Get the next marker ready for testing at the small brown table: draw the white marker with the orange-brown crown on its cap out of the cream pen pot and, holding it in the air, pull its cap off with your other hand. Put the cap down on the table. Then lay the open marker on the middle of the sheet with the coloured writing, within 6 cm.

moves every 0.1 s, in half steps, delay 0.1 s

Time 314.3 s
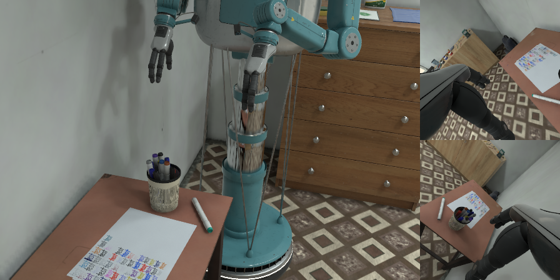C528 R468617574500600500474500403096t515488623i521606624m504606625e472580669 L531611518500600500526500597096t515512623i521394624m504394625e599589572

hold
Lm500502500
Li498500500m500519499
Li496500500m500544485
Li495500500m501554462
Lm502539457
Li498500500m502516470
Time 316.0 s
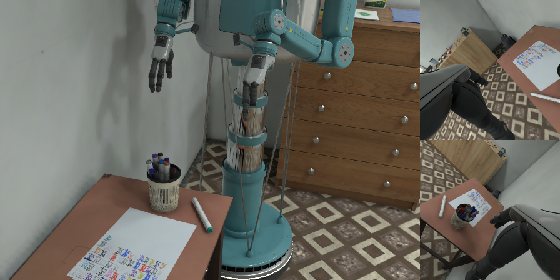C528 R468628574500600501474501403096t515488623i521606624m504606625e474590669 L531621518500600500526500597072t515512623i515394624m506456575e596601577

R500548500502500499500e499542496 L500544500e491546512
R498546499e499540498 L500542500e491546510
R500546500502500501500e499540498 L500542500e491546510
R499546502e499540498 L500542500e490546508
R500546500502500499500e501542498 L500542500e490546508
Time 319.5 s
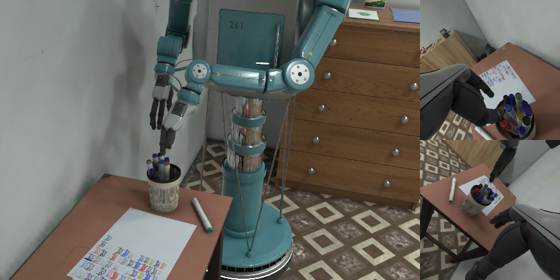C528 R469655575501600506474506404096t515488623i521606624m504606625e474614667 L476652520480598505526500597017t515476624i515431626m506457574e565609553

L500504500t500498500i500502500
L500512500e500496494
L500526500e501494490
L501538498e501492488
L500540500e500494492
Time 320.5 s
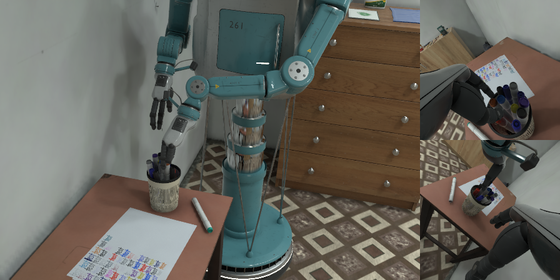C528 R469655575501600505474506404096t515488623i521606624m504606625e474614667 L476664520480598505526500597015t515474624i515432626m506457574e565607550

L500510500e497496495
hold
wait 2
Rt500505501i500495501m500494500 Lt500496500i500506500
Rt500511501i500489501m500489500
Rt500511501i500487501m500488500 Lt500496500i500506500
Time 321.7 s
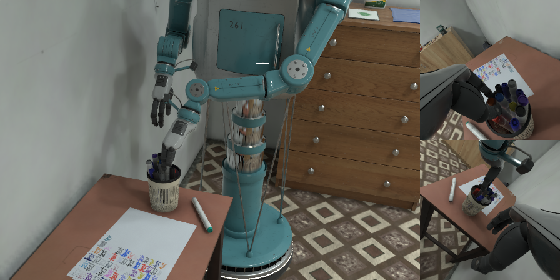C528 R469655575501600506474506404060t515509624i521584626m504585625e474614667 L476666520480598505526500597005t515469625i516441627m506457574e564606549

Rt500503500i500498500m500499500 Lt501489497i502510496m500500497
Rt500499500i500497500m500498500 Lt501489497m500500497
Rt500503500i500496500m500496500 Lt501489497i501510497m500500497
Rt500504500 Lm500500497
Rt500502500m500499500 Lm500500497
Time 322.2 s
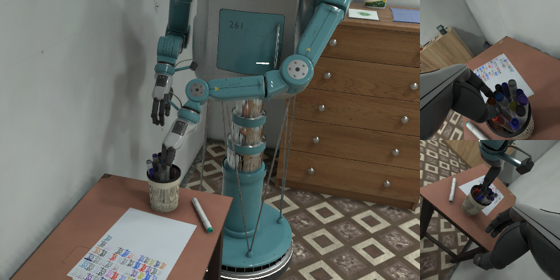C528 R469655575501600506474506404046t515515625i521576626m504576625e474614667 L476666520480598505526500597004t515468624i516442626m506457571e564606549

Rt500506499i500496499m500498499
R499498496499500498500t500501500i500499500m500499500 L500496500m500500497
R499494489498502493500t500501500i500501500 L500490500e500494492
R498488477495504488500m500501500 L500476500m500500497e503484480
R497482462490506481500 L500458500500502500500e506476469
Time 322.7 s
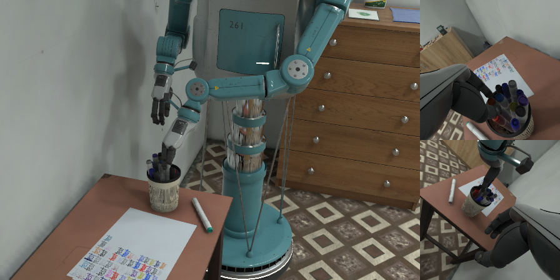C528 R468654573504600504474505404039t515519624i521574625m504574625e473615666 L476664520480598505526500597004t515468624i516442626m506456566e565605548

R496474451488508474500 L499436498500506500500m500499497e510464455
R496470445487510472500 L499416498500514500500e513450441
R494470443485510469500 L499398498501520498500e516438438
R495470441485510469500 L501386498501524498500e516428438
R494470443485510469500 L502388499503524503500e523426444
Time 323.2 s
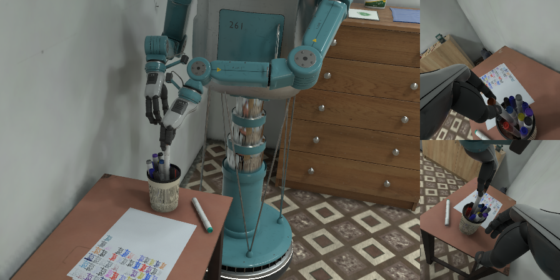C528 R468648561525597493468502405040t515519624i521574625m504575625e469619657 L476647520480598506534501594004t515468624i516442626m506455563e567595537

R496472443485510469500 L507402498506522510500e535442453
R496472443485510471500 L516428494511518519500
R497472441485512471500 L527458491519510532500
R497472441485512469500e495512457 L536482489525504539500
R499472442485510469500e478506463 L540498490527502546500e600554511
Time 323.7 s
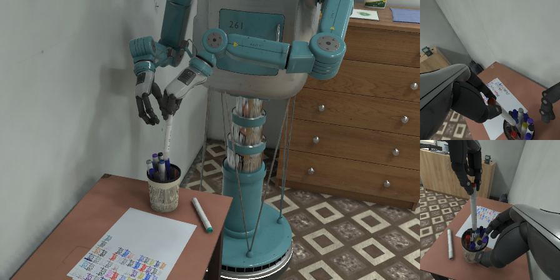C528 R468640545549584478459499409040t515519624i521574625m504575625e468624645 L478625519469594517549500587004t515468624i516442626m506455563e579585526

R496472445487510472500e482506464 L538504487527500546500e597556523
R497474450486510474500 L538506487525500546500
R499480456490508477500 L532504490521500538500
R500486469492506483500e497502481 L522504493516500527500
R498492483494504490500e492498492 L511504497509500515500
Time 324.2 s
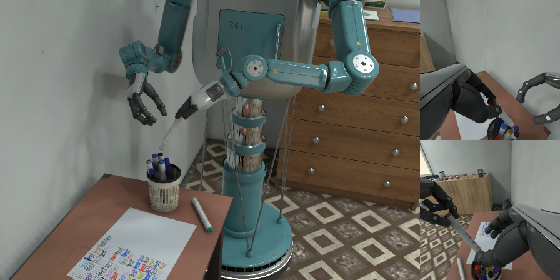C528 R468632530566565463451501413040t515519624i521574625m504575625e465626635 L487624517436567537550500587004t515468624i516442626m506455563e603598532

R498498493
L502500501501500502500
L500500500
hold
hold
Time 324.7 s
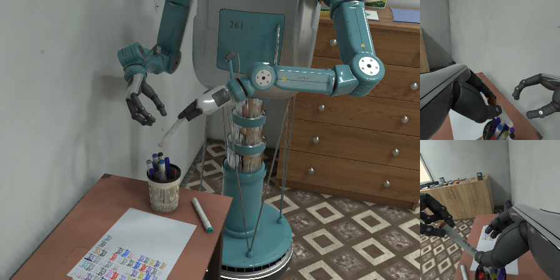C528 R468632528568563461450500413040t515519624i521574625m504575625e465626634 L488624517433563539550500587004t515468624i516442626m506455563e605598532

hold
R507506498501500498500t500505500i500495500m500496500
R514514493499500496500
R523524490498500493500m500496500e507500506
R530532487496500493500t500503499i500498499m500499500e500498508
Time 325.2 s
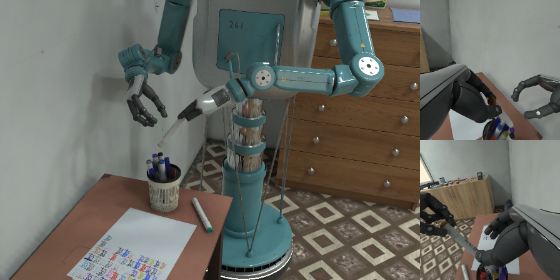C528 R469633527568562461450501413033t515523624i521571625m504572625e466626634 L488625517433563539550500587004t515468624i516442626m506455563e605598532

R528530487t500501500i500499500m500499500e503500505
R526524488499502498500t500502500i500498500e511504499
R519516489t500505499i500496499m500498499e507502496
R512510493t500499500i500501500m500499500e499500498
R505504497
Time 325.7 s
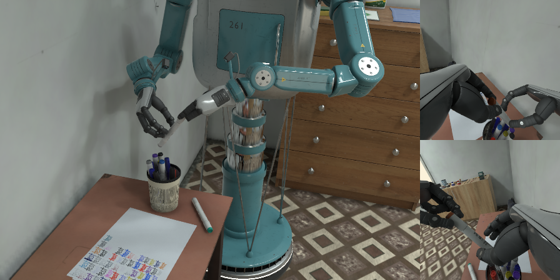C528 R476639524571558460450501414027t516527624i521567625m504570625e467626635 L488625517433563539550500587004t515468624i516442626m506455563e605598532

hold
hold
R500500500
hold
hold
Rt500503500i500496500m500496500 Lt503484495i503515494m500500501
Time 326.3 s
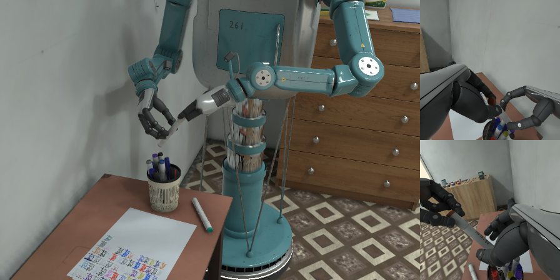C528 R477640524570558460450501414030t515524624i521569625m504569625e467626635 L488625517433563539550500587004t515468624i516442626m506455563e605598532

Rt500504500 Lt504475491i505524489
Ri500496500m500496500 Lt504472489i505527487
Rt500503500i500496500m500496500 Lm500500499
Rt500503500i500496500m500496500
Rt500503500i500495500m500496500 Li505527487
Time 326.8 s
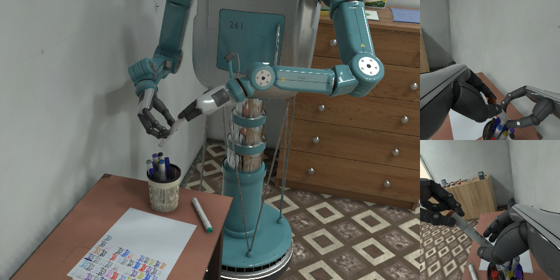C528 R477640524570558460450501414020t516529624i521563625m504563625e467626635 L488625517433563539550500587003t516467624i516443625m507455563e605598532

Rt500503500i500495500m500496500
Rt499503500i500495500m500496500
Rt499501500i500499500m500496500
Rt500499500m500495500
Rt501509498i500494498m500498499
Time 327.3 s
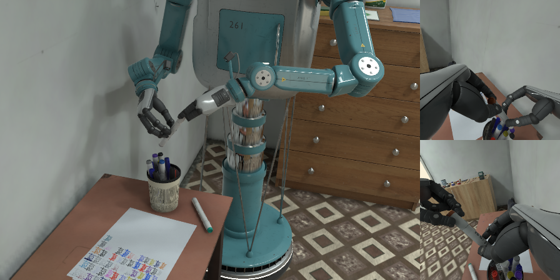C528 R477640524570558459450501414013t515530625i521559626m504558626e467626635 L488625517433563539550500587003t516467624i516443625m507455563e605598532

Rt502520493i499487495m500496497
Rt503529488i499482492m500493495
Rm500492496
Rt503526489i499482492m501491496 L500498500
Rm501491496 L502496499
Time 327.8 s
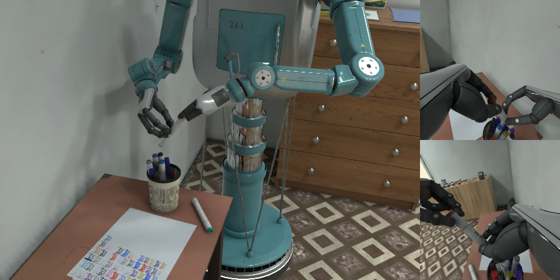C528 R477640524570558459450501414009t516534624i522557625m504558625e467626635 L488624517433563539550500587003t516467624i516443625m507455563e605598532

L503494497
L505492497
L505490497
L505490495
L505490495
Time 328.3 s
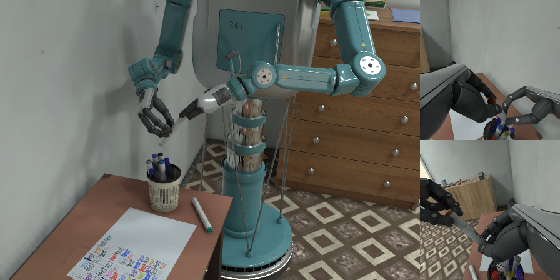C528 R477639524571558459450501414009t517534624i523557625m505558625e467626635 L489623517433563539550500587003t516467624i516443626m507455563e605598532

L505490495
L505488495
L505488495
L506486493
R495508503502500501500 L508484494
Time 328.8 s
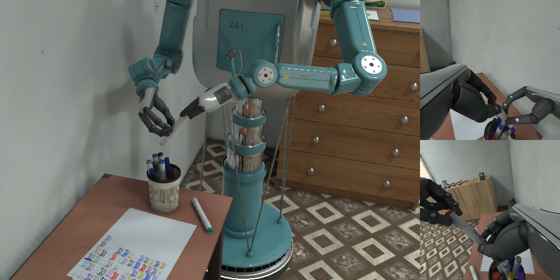C528 R478639523571558459450501414009t518534624i524557625m505557625e467626635 L489623517433563539550500587003t515467624i516443626m507455563e606597532

L513478491
L517474492
L519466489
L517470490
L513478491
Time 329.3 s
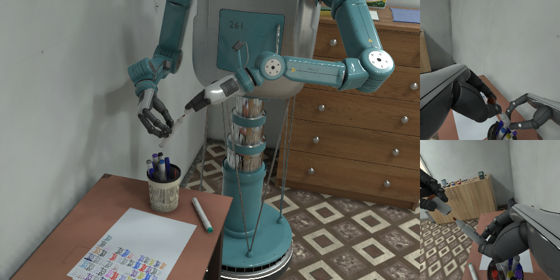C528 R477640524571558460450501414009t517534624i523557625m505558625e467626635 L493615514432563539550500587003t516467624i516443626m507455563e609594530

L507490498
hold
L500500500
hold
Rt501524490m500492496 Lt504474489i505526488
R499500496t500520493i497485494m500493497 L503512503497498495500t503478492i504522491
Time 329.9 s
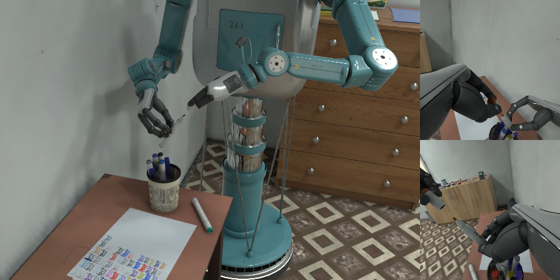C528 R477640524571558460450501414009t516534624i523557625m505558625e467626635 L495614513433563539550500587003t516467624i516443626m507455563e611592529

R496500491501500502500t500518494i497487495m500494497 L508528508495496488500t503481493i504519492
R491504471508502510500t501516495i497488496m500495498 L514556516493492480500t502483494i503518493
R483506446515506520500t501516495i498490496e478502434 L521582524489488472500t502484495i502517493e495528517
R474508417523510531500t502515495i499491496m500496498e475498396 L525600529486484465500t503485495e488534522
R467508396529512539500e466484367 L527608530483482461500t502486495i502515494
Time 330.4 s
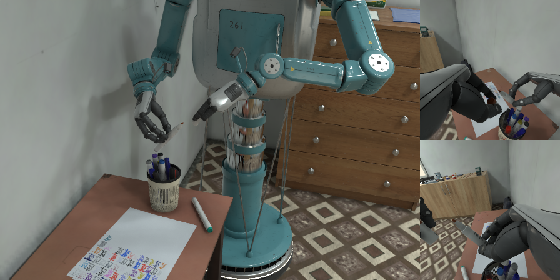C528 R473642513561571464446503416010t515532624i521556625m504558625e463627622 L499630517444578528542498591003t516467624i516443626m507455563e610598533

R466510384532514543500t502514496i499492497e473470350 L527610532484484459500i502514495
R463512381532514545500e473452348 L527612532484484459500t501486496
R464514383532514543500t501513496e481436349 L525602529485484463500
R467518388532514543500e487416352 L523588524486486467500
R475530407530512543500e505412369 L516562517491490477500i502514495
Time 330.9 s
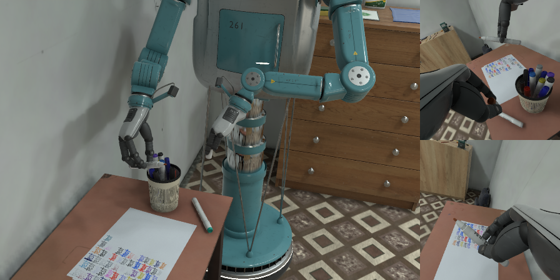C528 R464646487529594481437504423010t515533624i521557625m504558625e458617590 L506656524468594511529499596004t516467624i516442626m507455563e604606539

R479542429527512540500e534420391 L508534510495496486500t501487496
R488548458521510530500 L503514505
R499544481515506520500 L501506502499500498500
R503532497509502513500
hold
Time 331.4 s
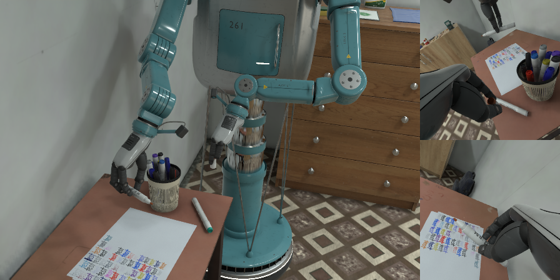C528 R459656474501600500430501429010t515533624i521557625m504558625e465599565 L508663525477597506526500597004t516467624i516442626m507455563e600609542

hold
hold
hold
R500502500
R500512500e506514502 L500510500e504532526
R502528501e508536502 L500526500e504566547
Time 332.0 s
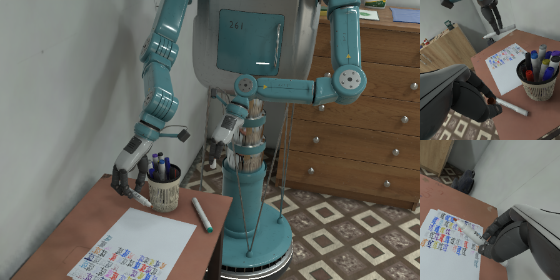C528 R459657474500600500430500429010t515533624i521557625m504558625e467599564 L508663525477597506526500597004t516467624i516442626m507455563e600609542

R502544501e508556502 L501544502e501586554
R500554500e508562500 L500552500e497586553
R500556500e508560500 L500554500500500500500e496580548
R500548500500500500500e506558500 L500548500e494570538
R500546500e504558501 L500546500e493566533
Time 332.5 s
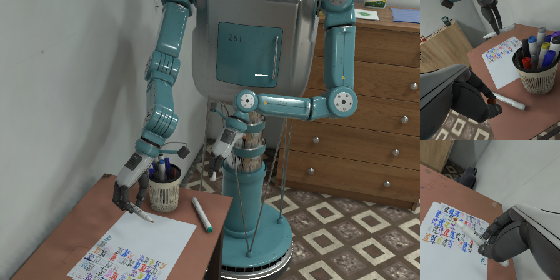C528 R459670474500600500430500429010t515533624i521557625m504558625e469611564 L509675525477597507526499597004t516467624i516442626m507455563e600629554

R500544500e504558501 L500544500e494562530
R500540500m500497499e502556501 L499542502e493560527
R500540500e504556501 L499540502e491558529
R500540500e504558501 L500540500e490558530
R500540500e506558502 L501540498e489558534
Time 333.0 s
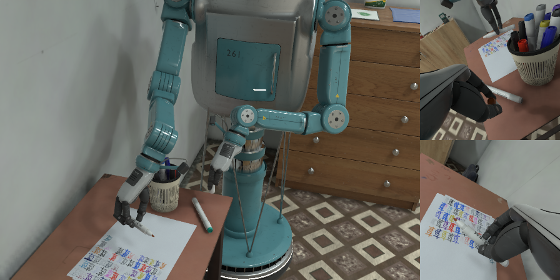C528 R459681474500600501430501429010t515533624i521557625m504558625e470626565 L509686525477597507526499597004t516467624i516442626m507455563e598645562

R500536500e508558500 L500538500e486558540
R500526500e508558500 L500528500e483556541
Re510538501 Le481536541
R500500500
hold
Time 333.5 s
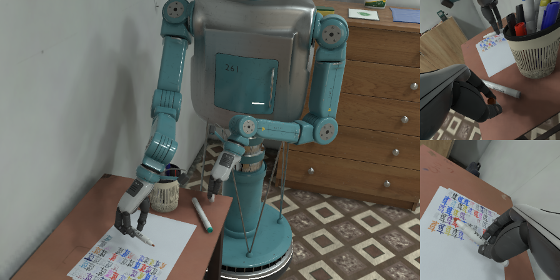C528 R459687474500600501430501429010t515533624i521557625m504558625e472641565 L508692525476597507526499597004t516467624i516442626m507455563e594658572

hold
hold
hold
L500502500
L500508500
L500512500
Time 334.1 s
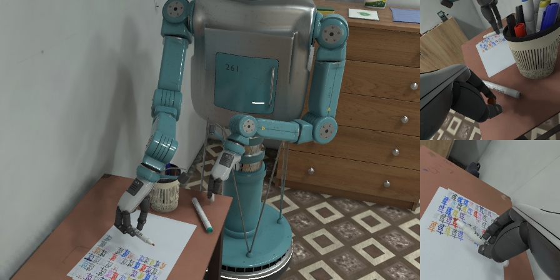C528 R459687474500600501430501429010t515533624i521557625m504558625e472640565 L508693525477597507526500597004t516467624i516442626m507455563e594658573

L500512500t500487496
L500512500
L500512500
L500512500
L500512500
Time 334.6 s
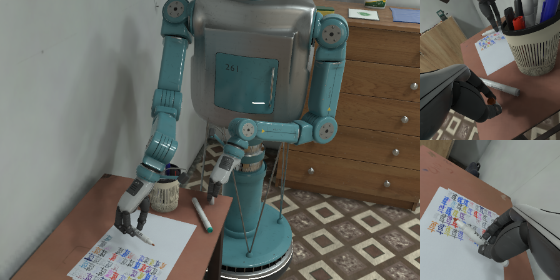C528 R459687474500600501430501429010t515533624i521557625m504558625e472640565 L508696525477597507526500597003t515467624i516442626m507455563e594658573

R500500500 L500500500
hold
L500500500
hold
hold
hold
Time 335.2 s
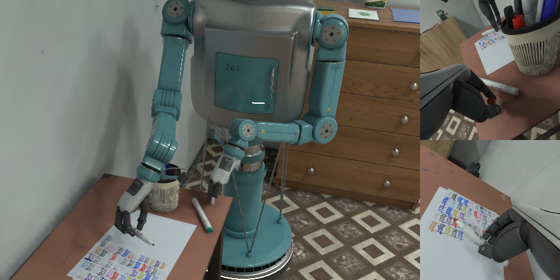C528 R459687474500600501430501429010t515533624i521557625m504558625e472640565 L508696525477597507526500597004t515467624i516442626m507455563e594658573

R500502500 Lt501489497i502512496
R500504500e492498500 Lt500495499i501505499
R502508499e488498499 Lt500501500i500499500
R502510499e490498499 Lt500501500
R504512499 Lt500502500i500499500
R502512499 Lt500502500i499498500
